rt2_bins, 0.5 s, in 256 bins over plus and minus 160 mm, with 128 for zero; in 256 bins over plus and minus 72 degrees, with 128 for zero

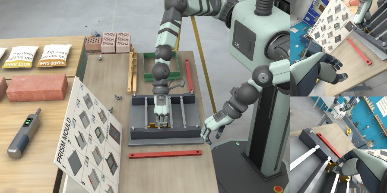R 544 115 62, 2 6 -100, 44 89 6, 0, tips 13 32 105, 13 48 106, 6 38 52, -8 36 47. L 466 330 148, 1 0 -100, -98 19 -1, 22, tips 13 -22 105, 17 -57 105, 3 -56 105, -11 -57 102. Base. Camera 996 1094 1065, -28 -73 -63, -92 40 -5

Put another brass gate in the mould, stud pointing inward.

0 128 128 128 128 128 128 233 128 123 128 127 135 127 128 127 132 128 126 133 128 128 128 128 128 128 187 128 128 128 128 128 128 128 128 128 128 128 128 128 128 128
